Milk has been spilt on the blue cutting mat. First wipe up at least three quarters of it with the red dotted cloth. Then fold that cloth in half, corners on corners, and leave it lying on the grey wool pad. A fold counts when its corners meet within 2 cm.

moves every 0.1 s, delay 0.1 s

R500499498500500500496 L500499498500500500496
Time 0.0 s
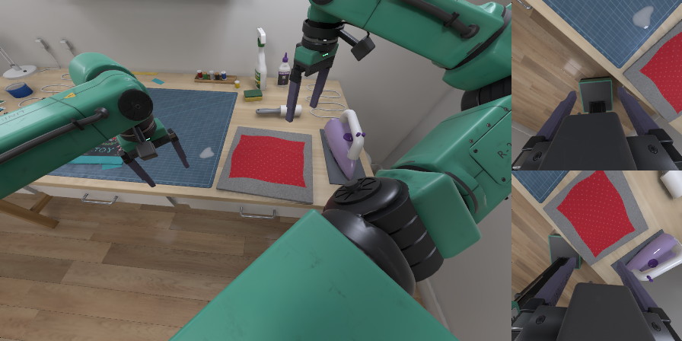C553 R527570346500600500577500564080e582530299 L442595315500600500577500564080e412538247

R501504497500502500500e500496497 L504502501501502500500
R503511496499506500489e500490493 L509505506502506500492
R504519495497510499500e500489492 L515509510504510501500
R506526493496513499493 L521512514505513502493
R506530493496515499500 L524515517506515502500
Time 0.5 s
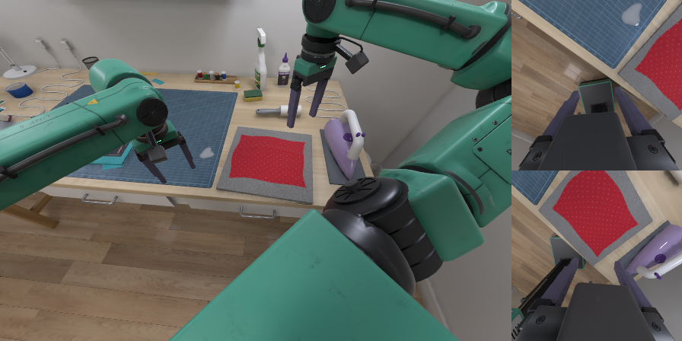C553 R529579345501600495585502552062e582526296 L449599320498600505585499552062e416540251

R506530493497516499493 L525515518506516501493
R506530492496516499500 L524515517506516501500
R506529492496516499492 L524515517506516501493
R506530493496516499500 L524514517507516501500
R506530493496515499493 L524514517507515501493
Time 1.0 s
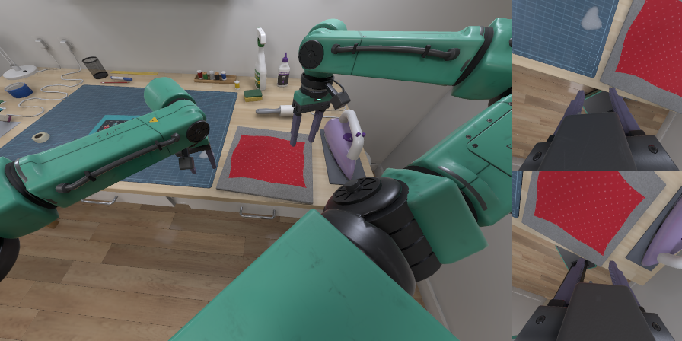C553 R532596342500599487597503524047e582525295 L462607330499599516597497524048e423545257

R506530493496515498500 L524514517506515501500e517506510
R506530492496516498493 L525514517506516501493
R506529493497516499500 L525514517507516502500
R505529493497515499497 L525514517507515502497
R504532492497513499500 L521519514505513501500
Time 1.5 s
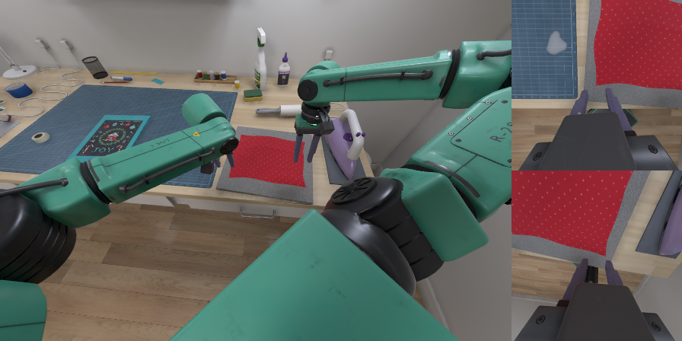C553 R535615338498598479600500492030e581526297 L477617341503596527600499491031e433550263

R503535491498510499500 L514526510504510500500
R501532491499505500500 L508527505503506500500
R499524493 L502522501
R499514495 L500514498
hold
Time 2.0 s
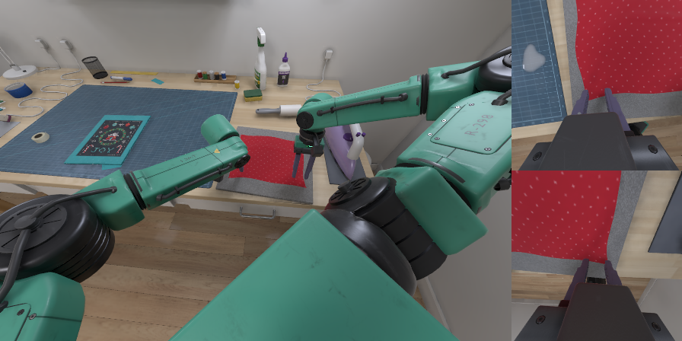C553 R536628335497597477599500485030e580530301 L480628344505596529599500484031e438557264

R500500498
hold
hold
hold
hold
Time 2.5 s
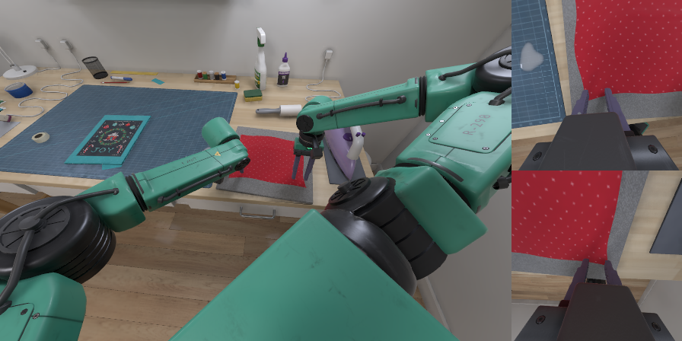C553 R536629335497597478599500485030e580530301 L480628344505595529599500484031e438557264

R499498498500501500500 L499498498
hold
R500498498
L500499498
hold
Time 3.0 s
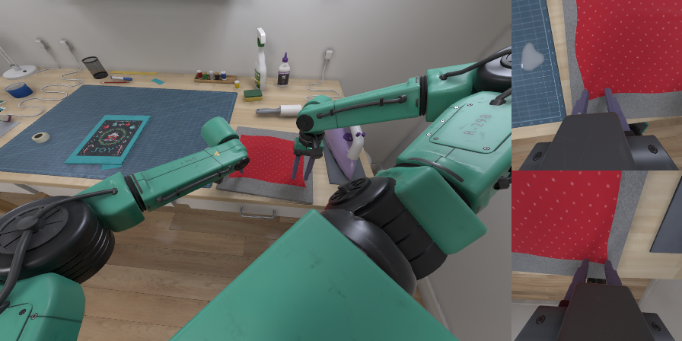C553 R536628335496597478599500484030e580529301 L480628344505595529599500484031e437557264

R500500498 L500500499
R500506497 L501505500
R500511496 L502511501
R500511496 L502512501
R500510497 L502510500
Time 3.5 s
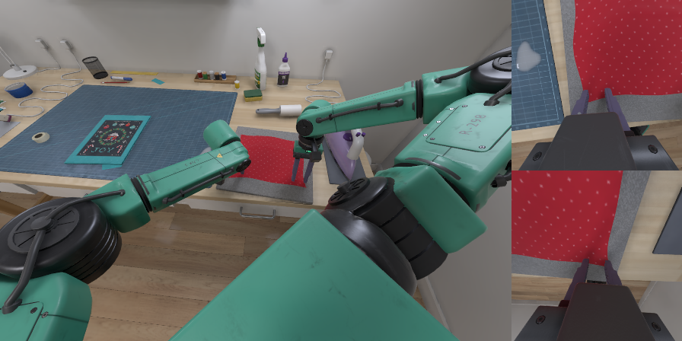C553 R536632334496597478599500484030e580531302 L481632344505596529599500484031e439560264

R500507497 L501507499e505501501
R500505498 L500505499
hold
hold
R500503498499500500496 L500503499499500500496
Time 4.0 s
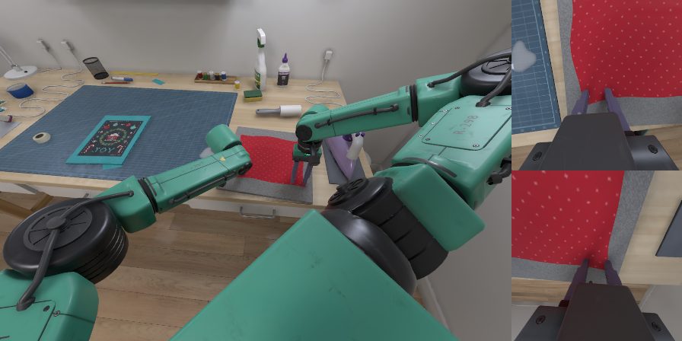C553 R536634334496598478599500484030e580532304 L481634345505595530599500484031e441560265

R499502498 L501503499
R498502499 L502502498
R496502499500500500496 L504502498500500500496
R494502499 L505502498
R494502499500500500496 L506502498500500500496
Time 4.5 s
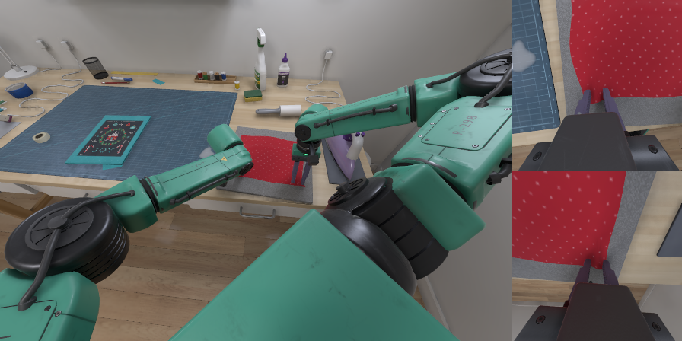C553 R534634334497598478599500484018e580533304 L482634345504595530599500484019e441560265

R494502500 L507502498
R494502500500500501496 L506502498499500499496
L505502498
R496502499500500501496 L503502498500500499496
hold
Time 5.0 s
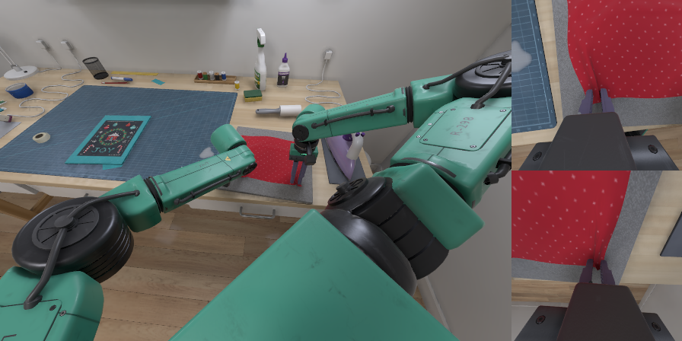C553 R533634335497598478599500484010e579534305 L484634345505595530599500484010e442560265

R498502499500499500497 L501502499500500500497
hold
R499502499499500501497 L500502499499500500497
hold
R499502499500500500500
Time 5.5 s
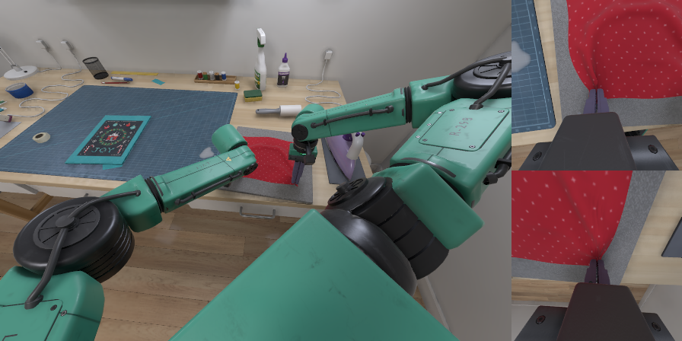C553 R533634335496597478599500485002e579534305 L484634345504596529599500484002e443560265

hold
hold
R500492502500500500506 L500493500502500499500
R500481506 L500482502504500498500
R498469512502499500500 L497469505506500498500
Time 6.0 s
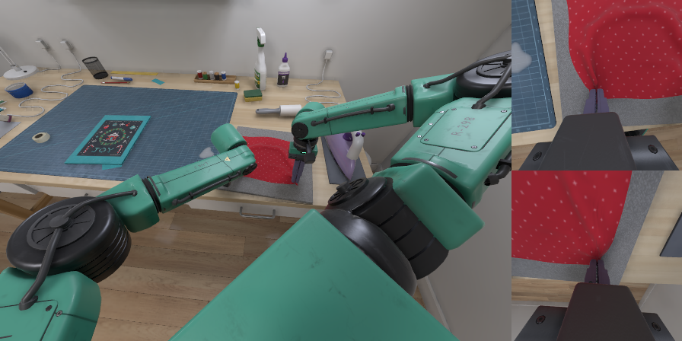C553 R533629336497598478599500485002e580533303 L484629345506594533599499484002e440559264

R494461516505498501500 L494461506507499498500
R487460520509495501500 L486460509505497499500e490481497
R479464524513493501500 L478463512503494499500
R474467527514492502500 L474466514503493499500
R472468527515491502500 L473468514503493500500
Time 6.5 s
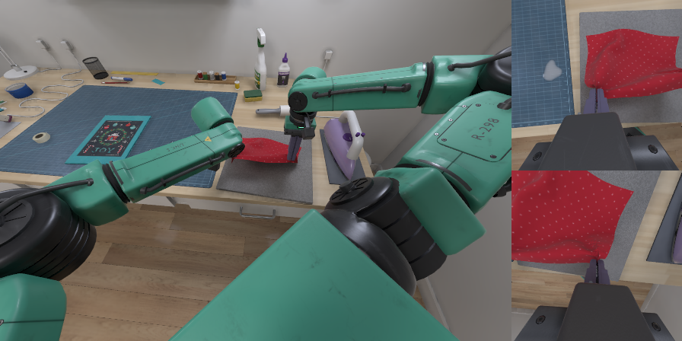C553 R524611348496600496600504495002e580531302 L476611352505591541600498491002e434550263

R471469528516491502500 L471469514503493500500
R471471527515492502500 L472471514504493500500
R476479521511494502500 L477479511503494500500
R482487515508495502500e495521512 L483487508503496500500
R485490513507496502500e493536514 L487490507503497500500
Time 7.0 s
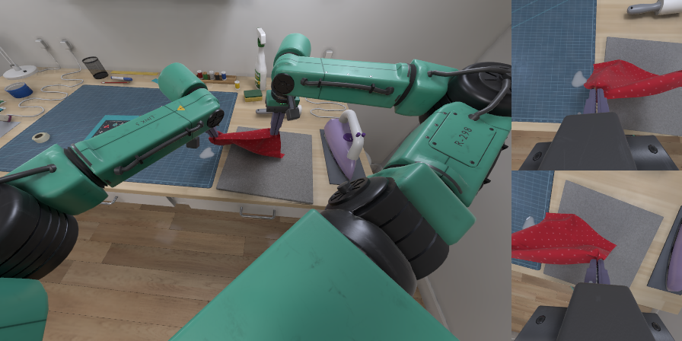C553 R511598361492598518599506510002e578542309 L463598359501589546600498502002e433546262

R486491511506497501500e485562518 L486490506503497501500
R486491512506497501500e479557517 L485490506503497501500
R478490519508495501500 L477488511506496500500
R466486527511492502500 L467486516509494501500e496498499
R457486531513491503500 L460487519510493501500e497499499
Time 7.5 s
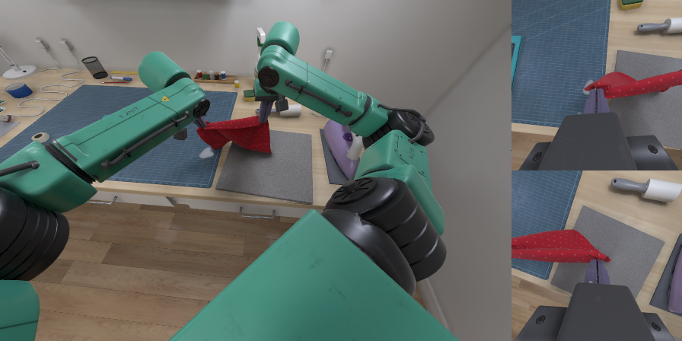C553 R499592372487594530598508520002e564567319 L451592365496584554599499510002e431545261

R455489533513492503500 L459489520511494501500e496503498
R455490533512492503500 L460492520512494502500e497505499
R456491533512491503500 L461492520513494502500
R457492533512491504500 L461491519513495502500
R457492533511492504500 L461492518512495502500
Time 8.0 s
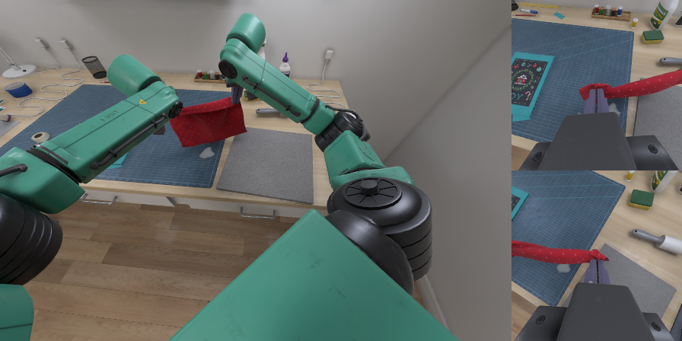C553 R475587391476586546593507536002e543571326 L429587377487570570598498520002e430547260

R463493528510493503500 L466493516511495502500
R472494521509495503500 L474494512509496501500
R485496512506497502500 L485495505505498501500
R495498503 L497497500502499501500
hold
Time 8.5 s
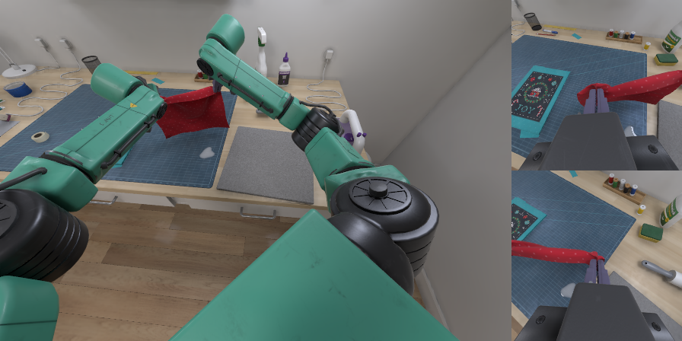C553 R463585401469579553589505544002e533570327 L417585384482561577597497526002e434551262

hold
hold
R500499499
L500500496
L500500494
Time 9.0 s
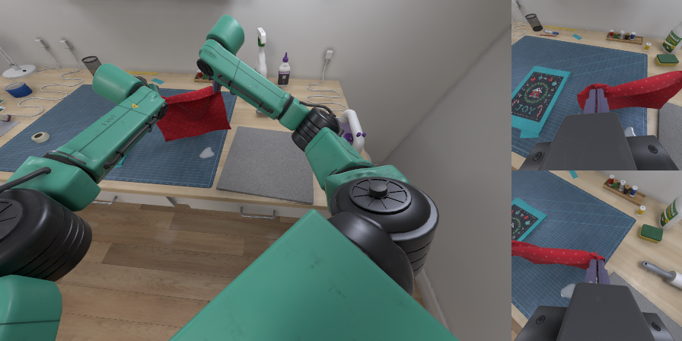C553 R463585401469579553589505544002e534570327 L417585383481561577597497526002e434551262

hold
hold
R500499498
L501499497
hold
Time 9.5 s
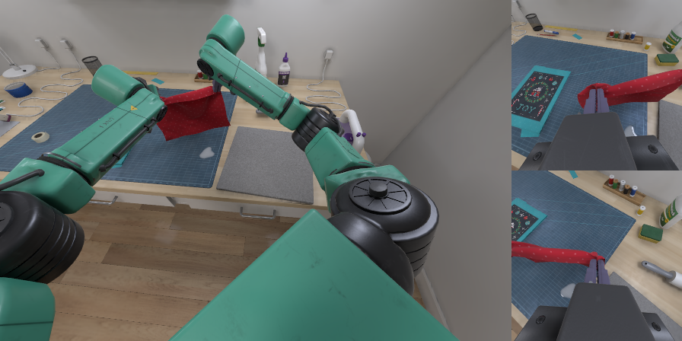C553 R463585401469579553590505544002e534570327 L417585383481561577597497526002e432551262

hold
hold
hold
hold
hold
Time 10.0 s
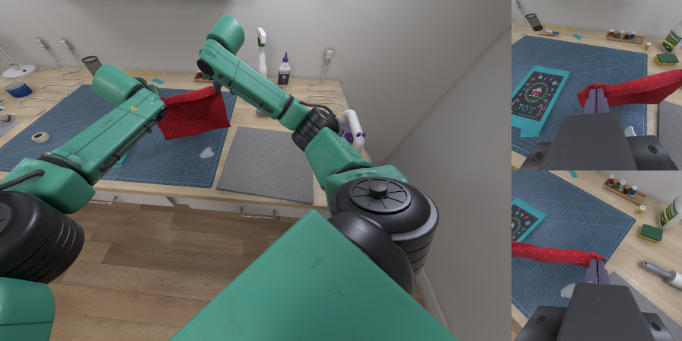C553 R463585401469579553590505544002e534570327 L417585383481561577597497526002e432551262

hold
hold
hold
hold
hold
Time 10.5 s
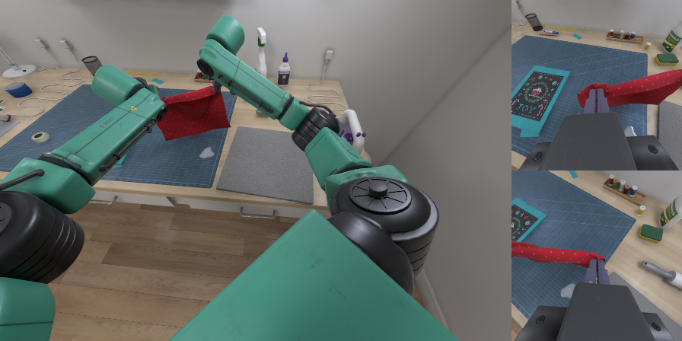C553 R463585401469579553590505544002e534570327 L417585383481561577597497526002e432551262

hold
R501505495496501498500 L502505494498500499500
R503512491492502496500 L503512490495499498500
R504518488489502493500 L504518486492498498500
R505523485487503491500 L506522483490498497500
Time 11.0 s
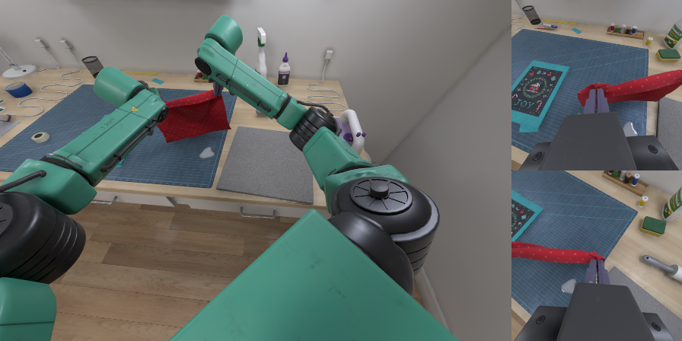C553 R464590398475586545591504542002e530569327 L418590380482567572596497527002e433552262

R507525481485504491500 L507526480488498496500
R509527477485503491500 L508528476487498496500
R510529471487502492500 L511529470485498496500
R512529467488501493500 L512529466483498495500e500501500
R513528466489500495500 L513529464483498495500e500501501
